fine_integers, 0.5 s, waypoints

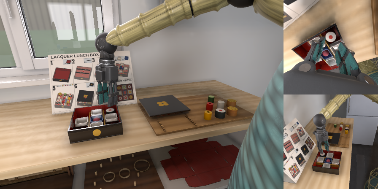R 669 314 90, -10 7 -99, -60 -80 0, 43. Base. Camera 29 233 356, 93 -10 -36, -11 -99 -3
66926,31415,8996,-29377,9853,1769,4290,0,0,0

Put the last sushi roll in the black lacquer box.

64234,12395,10280,-28049,14366,634,4991,2,4,1
